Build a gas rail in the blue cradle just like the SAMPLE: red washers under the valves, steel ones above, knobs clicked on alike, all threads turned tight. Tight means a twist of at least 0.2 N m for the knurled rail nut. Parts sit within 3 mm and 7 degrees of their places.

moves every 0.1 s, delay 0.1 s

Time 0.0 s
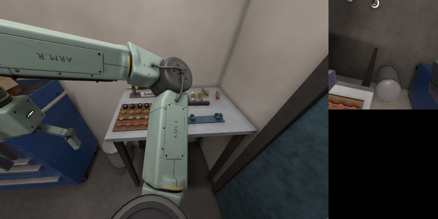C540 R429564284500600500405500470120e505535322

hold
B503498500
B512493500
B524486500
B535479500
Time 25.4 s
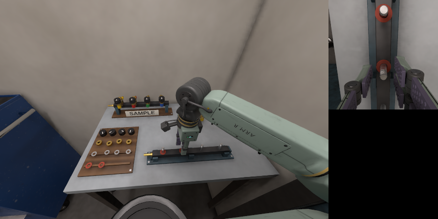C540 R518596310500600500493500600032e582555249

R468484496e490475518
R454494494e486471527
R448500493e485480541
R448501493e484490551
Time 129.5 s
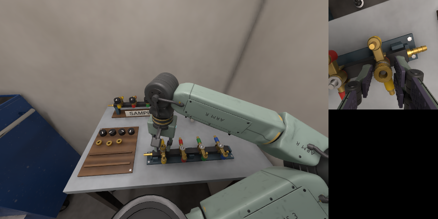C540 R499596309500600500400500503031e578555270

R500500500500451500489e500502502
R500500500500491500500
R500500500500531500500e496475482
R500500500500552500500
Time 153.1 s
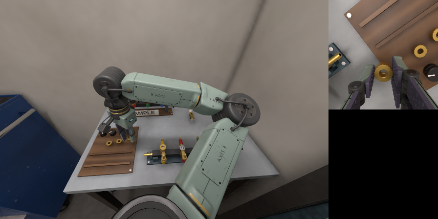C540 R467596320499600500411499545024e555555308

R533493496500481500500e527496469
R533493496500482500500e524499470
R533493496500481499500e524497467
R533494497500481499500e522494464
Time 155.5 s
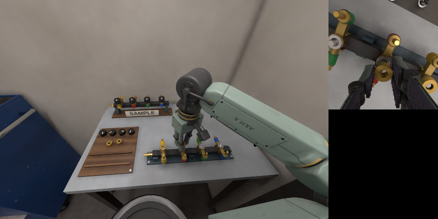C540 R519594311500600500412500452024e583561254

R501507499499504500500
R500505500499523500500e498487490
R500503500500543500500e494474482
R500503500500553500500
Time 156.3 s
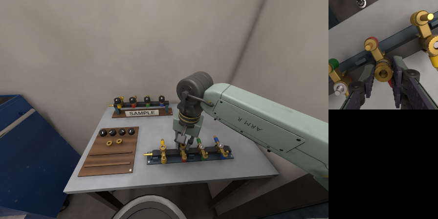C540 R519596311500600500419500559024e579547244

R499502500500556500500e501502501
R499502500500555501500e500501499
R499502500500555501500e500501500
R499502501500555500500e501501501
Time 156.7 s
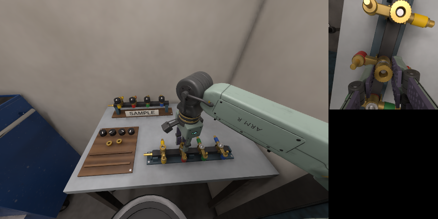C540 R519596311500600500488500599024e579547244

R499502501500555500500e499498500
R499502501500557500500e499497499
R499502501500556500500e501501500
R499502501500555500500e503506503
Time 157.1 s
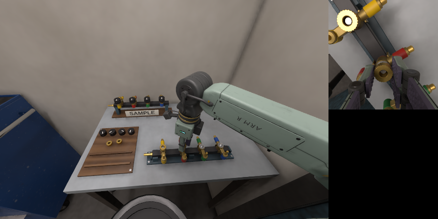C540 R519596311500600500557500582024e579546244

R499502501500555500500e502505503
R499502501500555500500e500499500
R500502501500556499500e499496499
R500502501500557499500e500499501
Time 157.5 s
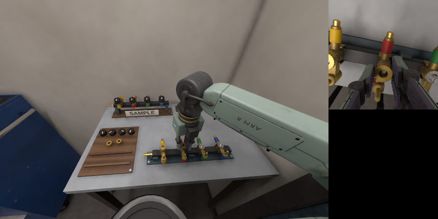C540 R519596311500600499600500505024e579547244

R500502501500552500500e500501500
R500501501500532500500e500500500
R500501501500512499500
hold
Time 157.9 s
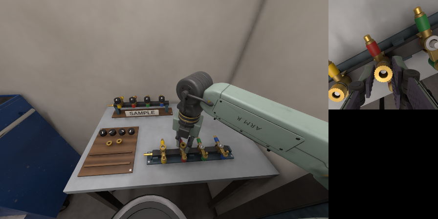C540 R519596310500600499590500457024e579547244

hold
R500501501500477500510
R500501501501454500507
R500501501501444500500e508524513
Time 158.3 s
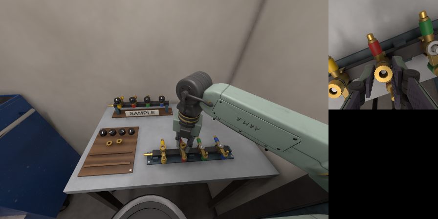C540 R519596311500600500599500489028e581553247

R500501500500444500500e502507505
R500500500500444500500e500502502
R500500500500443500500e499498499
R500500500500444500500e499497498
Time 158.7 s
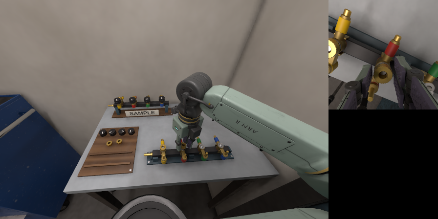C540 R519596311500600500575500566031e582555248

R500500500500443500500e499497498
R500500500500445500500e500499499
R500500500500444500500e501502501
R500500500500443500500e501503501
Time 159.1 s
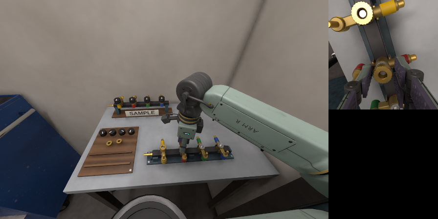C540 R519596311500600500512500599031e581554248

R500500500500444500500e500501500
R500500500500444500500e500499499
R500500500500444500500e501501500
R500500500500443500500e501503502
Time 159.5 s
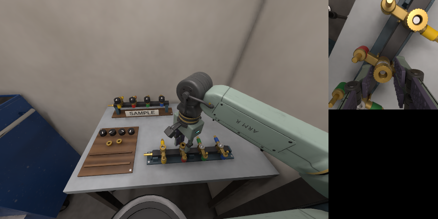C540 R519596311500600500435500576031e582555248

R500500500500444500500e500500500
R500500500500444500500e500499499
R500500500500452500489e500501501
R500500500500489500500
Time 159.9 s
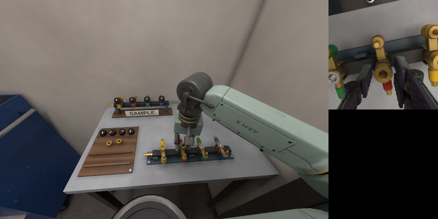C540 R519596311500600500400500497031e582555249

R500500500500531500500e492476486
R499500500500553500500e492475485
R499500500500556500500e495486492
R499500500500555500500e498494497
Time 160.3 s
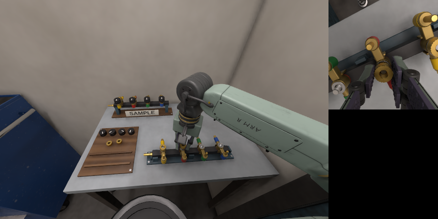C540 R519596311500600500416500554024e579548244

R499500500500557500496e500499499
R499500500500556500500e500500501
R499500500500557500500e499497499
R499500500500556500500e500500501
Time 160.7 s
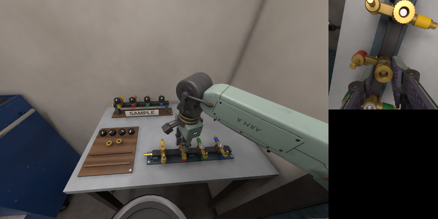C540 R519596310501600500483500599024e579547243

R499500501500557500500e502503502
R499500501501557500500e501503502
R499499501501557500500e501501501
R499499501500556500500e500498500
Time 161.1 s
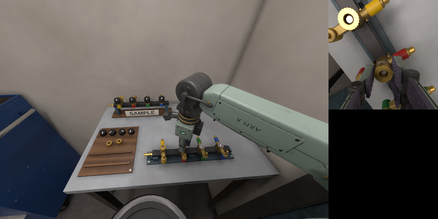C540 R519596310501600500563500578024e579547244

R499499501500556500500e501501502
R499499501501556500500e501502501
R500499501501556500500e501503501
R500499501501557500500e500501501
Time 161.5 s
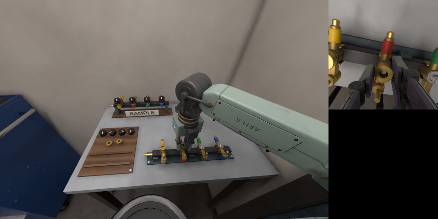C540 R519596310500600500600500506024e579547244

R500499501500548500510e499498499
R500499501500510500507
R500499501500468500500
R500500501500448500500e509524514
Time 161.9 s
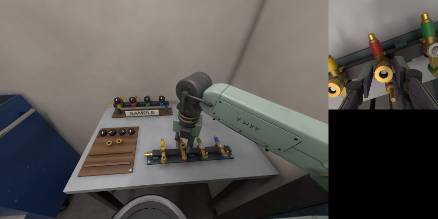C540 R519596311500600500599500489034e580551247

R500501500500444500500e505514508
R500500499501444500500e502506501
R500500500500443500500e500500500
R500500500500444500500e500499499
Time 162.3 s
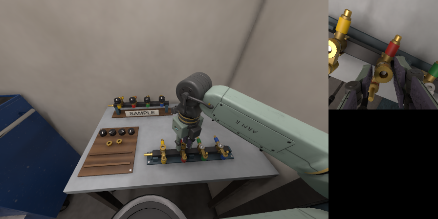C540 R519596311500600500575500566031e582555249

R500500500500444500500e501502500
R500500500500443500500e500499498
R500500500500444500500e499497498
R500500500500445500500e499497498
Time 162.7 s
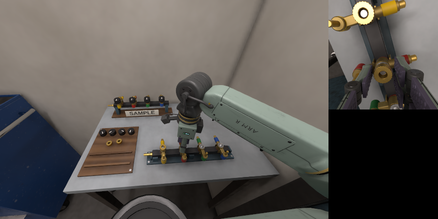C540 R519596311500600500503500600031e582554248

R500500500500443500500e500499499
R500500500500442500500e501502501
R500500500500444500500e501503502
R500500500500445500500e500500500
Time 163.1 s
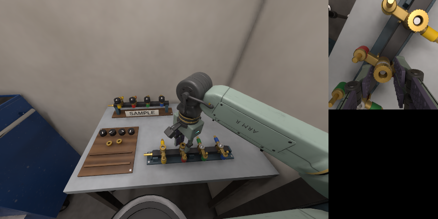C540 R519596311500600500427500568031e582555248

R500500500500444500500e500499499
R500500500500444500500e500501501
R500500500500452500489e500499499
R500500500500489500500e496486491
